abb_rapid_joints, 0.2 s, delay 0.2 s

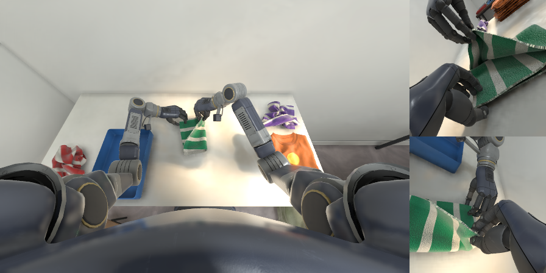R joints 9 33 -36 84 45 -79 -38, 496 15 106, 2 5 -100, 35 94 5, 0, tips 14 39 125, 23 52 126, 4 52 126, -13 47 121, -28 49 109. L joints 24 32 -21 56 68 -85 -92, 528 133 23, 7 -34 -94, -18 92 -34, 30, tips 15 -25 124, 21 -69 125, 4 -69 125, -13 -70 122, -27 -72 109. Torso joints 624. Base. Head 0 62. Camera 98 1 666, 47 0 -88, 0 -100 0
T_ROB_R: MoveAbsJ [9.5,33.3,-36.0,83.8,45.2,-78.9,-38.4], vmax, fine, tool0;
T_ROB_R: g_MoveTo 0.0;
T_ROB_R: Set_thumb [14.0,38.5,125.0];
T_ROB_R: Set_index [22.7,52.0,125.8];
T_ROB_R: Set_middle [3.9,51.8,126.4];
T_ROB_R: Set_ring [-12.7,47.0,121.4];
T_ROB_R: Set_little [-27.7,49.0,109.5];
T_ROB_L: MoveAbsJ [24.5,32.1,-21.0,55.6,68.4,-84.8,-91.5], vmax, fine, tool0;
T_ROB_L: g_MoveTo 29.6;
T_ROB_L: Set_thumb [15.1,-24.6,124.4];
T_ROB_L: Set_index [21.0,-69.3,125.0];
T_ROB_L: Set_middle [4.2,-69.2,125.4];
T_ROB_L: Set_ring [-12.7,-69.6,121.7];
T_ROB_L: Set_little [-27.2,-71.7,109.3];
Set_torso [624.1];
Set_base [0.0,0.0,0.0];
Set_head [-0.1,61.9];

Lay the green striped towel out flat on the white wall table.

T_ROB_R: g_MoveTo 0.2;
T_ROB_R: Set_thumb [16.8,59.7,116.5];
T_ROB_R: Set_index [20.5,41.0,121.9];
T_ROB_R: Set_middle [4.5,44.8,123.3];
T_ROB_R: Set_ring [-12.6,47.5,121.1];
T_ROB_R: Set_little [-27.7,49.8,109.4];
T_ROB_L: MoveAbsJ [24.4,32.1,-21.0,55.8,68.4,-84.7,-91.4], vmax, fine, tool0;
T_ROB_L: g_MoveTo 19.6;
T_ROB_L: Set_thumb [15.2,-29.6,124.4];
T_ROB_L: Set_index [21.0,-65.3,125.0];
T_ROB_L: Set_middle [4.2,-64.2,125.4];
T_ROB_L: Set_ring [-12.7,-64.6,121.7];
T_ROB_L: Set_little [-27.2,-66.7,109.3];
Set_base [0.1,0.0,0.0];
